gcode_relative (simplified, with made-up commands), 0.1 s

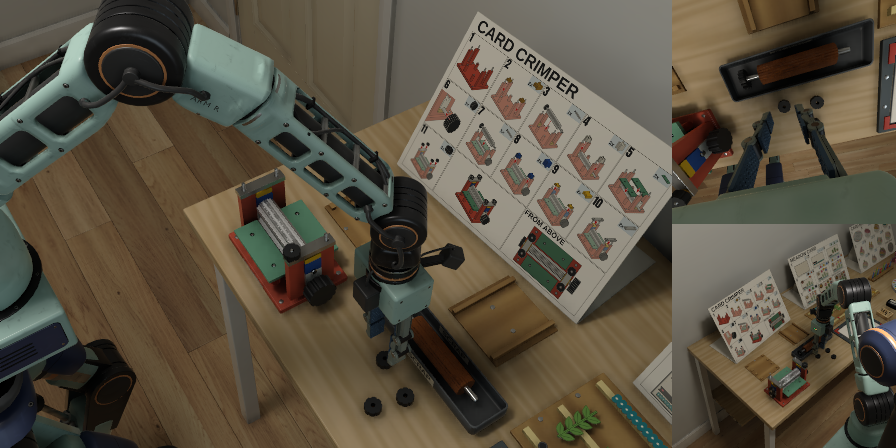R 467 -300 72, 0 0 -100, -3 -100 0, 41. Base. Camera 63 -766 1104, 35 51 -78, 83 -56 1

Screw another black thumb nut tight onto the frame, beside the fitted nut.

G91 G1 X-0.2 Y-0.3 Z-4.6
